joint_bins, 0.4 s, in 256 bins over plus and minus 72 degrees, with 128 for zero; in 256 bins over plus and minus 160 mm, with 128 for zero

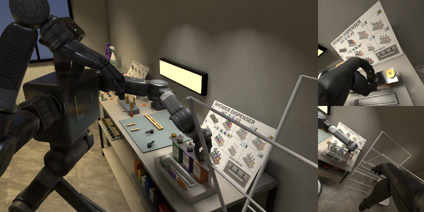R joints 110 67 -40 102 -75 116 -162, 323 -344 548, 0 0 -100, 89 45 0, 96, tips 15 -12 123, 21 106 124, 4 106 125, -13 107 122, -28 104 102. L joints 85 2 -89 64 50 -104 114, 574 27 166, 0 0 -100, -58 -82 0, 27, tips 16 -27 124, 24 -69 125, 6 -70 125, -10 -40 63, -21 -39 57. Torso joints 300. Base. Camera 596 -845 736, -21 90 -37, 98 22 -2

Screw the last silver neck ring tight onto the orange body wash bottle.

128 128 128 128 128 128 128 255 128 128 128 128 128 128 128 128 128 128 128 128 128 128 128 130 150 123 159 124 162 85 34 127 130 129 128 128 128 128 128 128 128 128 126 128 128 126 128 128 128 128
